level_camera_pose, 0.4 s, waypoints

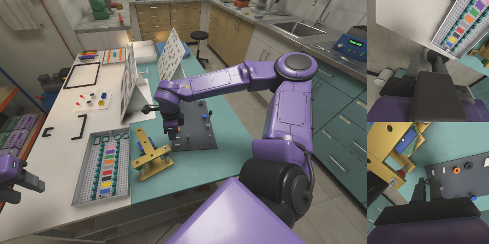R -45 484 352, 0 100 0, -3 0 100, 16. L -402 399 111, 0 100 0, 86 0 51, 42. Base. Head -40 49. Camera 600, 0 75 66, 100 0 0
R489621338500600500497500600016 L399600278500600500586500551042 B500500500 E500500

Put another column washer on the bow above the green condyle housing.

R461603308500600500497500600013
